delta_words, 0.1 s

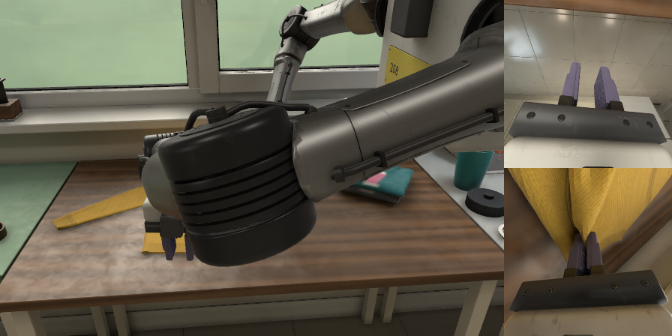R -62 553 1021, -60 80 3, -80 -60 3, 4. L -124 441 556, 0 100 0, 100 0 -3, 24. Base. Camera 584, 0 46 89, 100 1 0

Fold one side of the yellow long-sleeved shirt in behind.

R right 1 up 1 ccw 1 tipleft 3 open 2 L right 0
